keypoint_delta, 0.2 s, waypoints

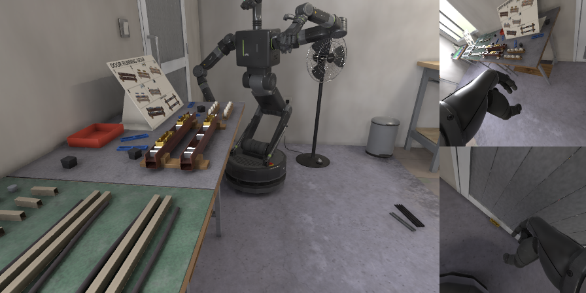R -141 729 2056, 14 99 -1, -99 14 6, 29, tips 15 16 124, 15 77 125, 7 44 75, -10 40 66, -22 39 59. L 361 89 1530, -1 100 0, 76 0 65, 33, tips 15 -23 124, 24 -71 125, 6 -71 125, -10 -40 66, -22 -39 60. Base. Camera 1196, -1 38 92, 100 3 0

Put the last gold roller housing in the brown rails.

R512551507500498495509499500t500500500m500500499r500500500l500500499 L500500500504500503497500497t500501500i500500500m500499500r500500500l500500500 B500500500
